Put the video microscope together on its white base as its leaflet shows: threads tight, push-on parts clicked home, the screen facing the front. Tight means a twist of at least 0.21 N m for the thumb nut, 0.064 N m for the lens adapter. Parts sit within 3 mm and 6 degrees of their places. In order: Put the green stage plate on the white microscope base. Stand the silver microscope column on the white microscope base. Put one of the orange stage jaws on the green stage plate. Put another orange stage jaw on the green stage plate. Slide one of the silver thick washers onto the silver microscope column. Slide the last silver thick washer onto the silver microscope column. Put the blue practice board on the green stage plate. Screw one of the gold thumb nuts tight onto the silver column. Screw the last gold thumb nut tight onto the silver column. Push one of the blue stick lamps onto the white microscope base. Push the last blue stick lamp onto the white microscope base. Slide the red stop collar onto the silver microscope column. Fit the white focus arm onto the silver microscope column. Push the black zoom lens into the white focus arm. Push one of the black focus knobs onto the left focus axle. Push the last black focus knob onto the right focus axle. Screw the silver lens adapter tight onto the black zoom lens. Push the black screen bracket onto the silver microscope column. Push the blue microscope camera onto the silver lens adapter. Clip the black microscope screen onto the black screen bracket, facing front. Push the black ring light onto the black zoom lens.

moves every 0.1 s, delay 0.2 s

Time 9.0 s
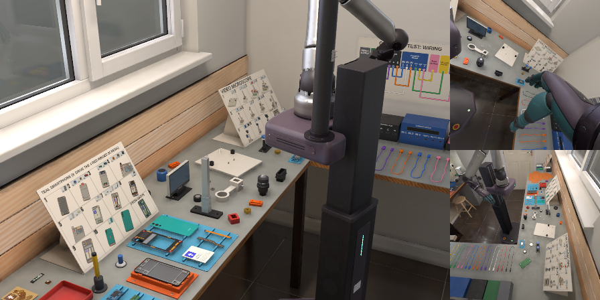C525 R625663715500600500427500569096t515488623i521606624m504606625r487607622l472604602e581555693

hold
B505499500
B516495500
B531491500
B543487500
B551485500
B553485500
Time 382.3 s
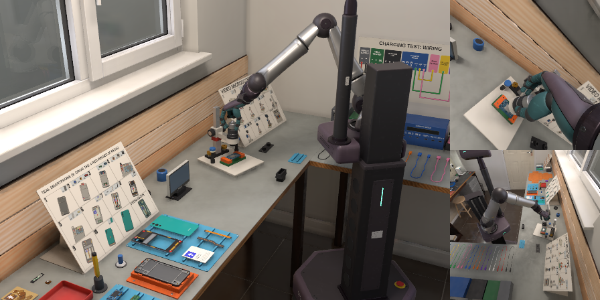C525 R509721779500600500412499548035t516522625i523571625m507573626r490540566l478539559e604614782

R515500522
R513500519m499493498
R501500517i500494500m500497499
R489500513i500493500m501500500
R484500502i500497500m501502501
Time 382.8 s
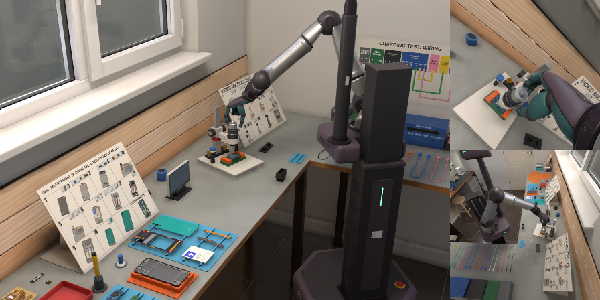C525 R514721788500600500412500548034t516523625i524574625m506569625r490540566l478539559e608613785

R486500490i500501500
R489499480m500501500
R489498476i500501500
R488499477t503502499
R490499480t504505499
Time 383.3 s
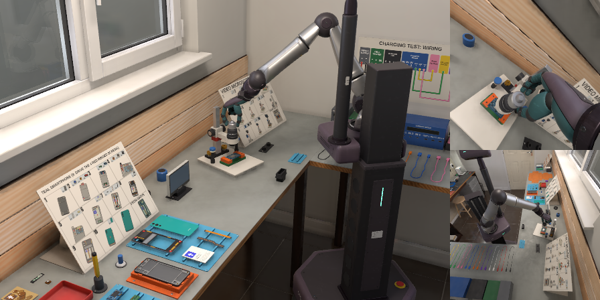C525 R508721786500600500412500548036t512520625i524571626m507571625r490540566l478539559e603616786

R501500483t504508499
R514499486t502506499
R518499496t500502500
R516499508t499499500
R514499519
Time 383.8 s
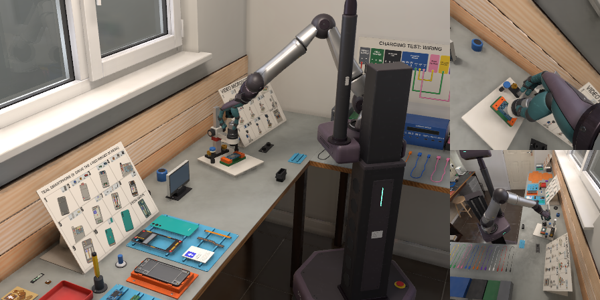C525 R508722778500600500412500548031t516524624i524571626m507571625r490540566l478539559e603615782

R514500523m499496500
R515500522m499493499
R513500519m499493499
R501500517i499494499e500502505
R489500514i499493499m500501500
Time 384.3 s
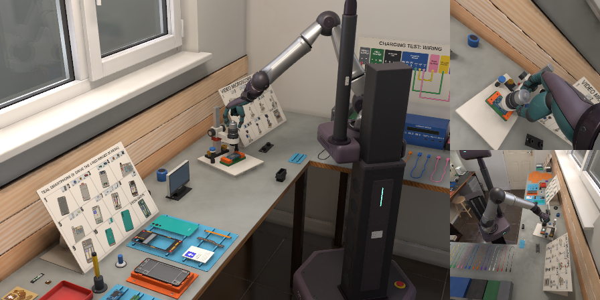C525 R513721786499600500412499548035t515523624i525576626m506571626r490540566l478539559e608613785

R484500502
R486500490i499500500
R489499480i500501500
R489498476
R488499476
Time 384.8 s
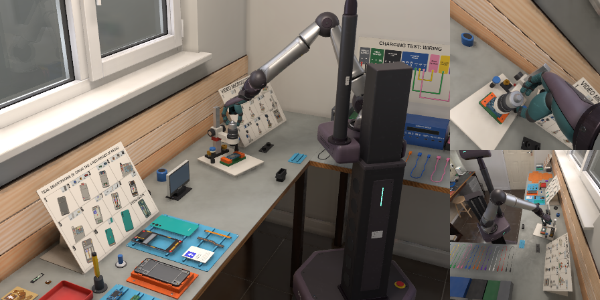C525 R509722788500600500412500548033t513522624i523570625m506571625r490540566l478539559e604616786

R488499480t505505500
R492500488t504508500
R497499494t503507500
Rt500502500
Rt499499500
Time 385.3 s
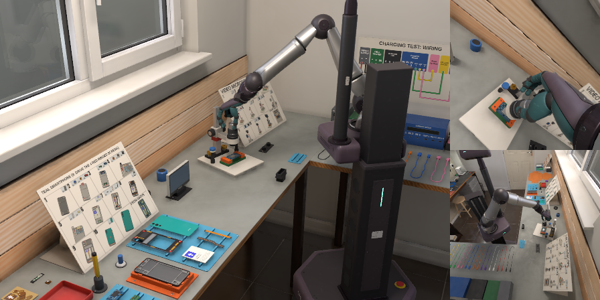C525 R505722780500600500412500548032t516523624i524570625m506571625r490540566l478539559e600617784

R501499499
hold
R506499497t499499500
R515499492
R520499494
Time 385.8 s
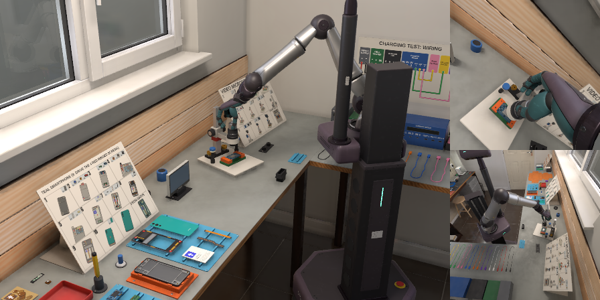C525 R505721780500600500412500548032t515523624i524570625m506571625r490540566l478539559e601617784

R518500503
R514499514
R514500522
R515501523m499495499
R515501521m499492498
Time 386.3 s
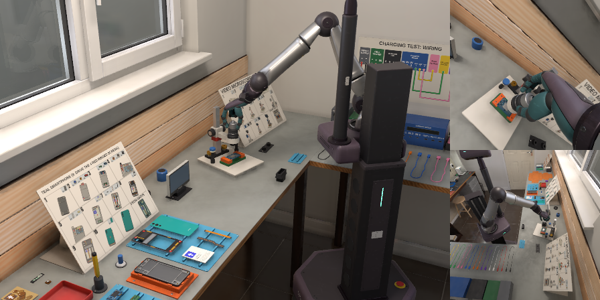C525 R511721782499600500412499548036t515523624i524571625m507577626r490540566l478539559e605614783

R507500518
R494500516i499493500m500499500
R485500508i499494500
R485500496i500499500m500502501
R488499485e488504494
